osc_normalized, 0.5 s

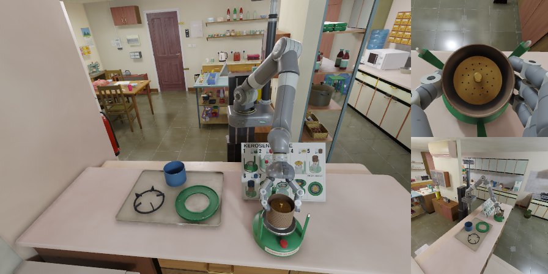R 725 50 1102, 62 -8 -78, -13 -99 0, 96, tips 0 -63 176, 30 51 178, 0 57 178, -30 52 178. Base. Camera 1284 -190 1761, -86 -6 -51, -3 100 -7

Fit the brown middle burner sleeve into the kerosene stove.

[0.000, 0.001, -0.096, 0.000, 0.000, 0.000, -0.07, 0.000, 0.000, 0.000, 0.000, 0.000, 0.000, 0.000, 0.000, 0.000, 0.000, 0.000, 0.000, 0.000, 0.000, 0.000]
